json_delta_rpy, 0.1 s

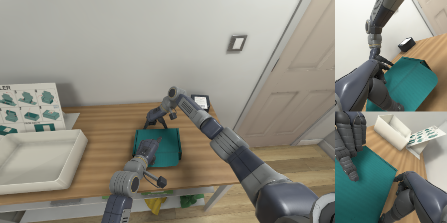R 598 11 66, -3 0 -100, 3 100 0, 72, tips 15 -12 123, 14 106 124, 6 43 74, -10 40 66, -22 40 59. L 451 8 86, 44 -19 -88, -80 36 -48, 69, tips 14 9 123, 15 -106 124, 6 -44 74, -10 -40 66, -21 -39 60. Base. Camera 115 -9 653, 72 -7 -69, -10 -99 0

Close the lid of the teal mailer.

{"left": {"position": {"x": 3.8, "y": -0.8, "z": 5.6}, "rotation": {"roll": 0.3, "pitch": 0.6, "yaw": -2.2}, "grip": 0.71}}
